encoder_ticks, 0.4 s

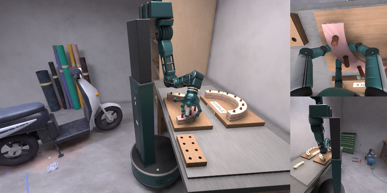R joints 87 11 107 -33 -93 -132, 38 -390 78, 0 0 -100, 81 58 0, 49, tips 0 -30 151, 33 19 151, -26 15 150. Torso joints 727. Base. Camera -473 -957 573, 34 84 -43, 92 -39 -5
3043,2177,3268,1677,987,543,49,0,-30,151,33,19,151,-26,15,150,727,0,0,2048

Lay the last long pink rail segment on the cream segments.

3043,2178,3269,1677,985,542,52,0,-31,151,34,19,152,-27,15,150,727,0,0,2048
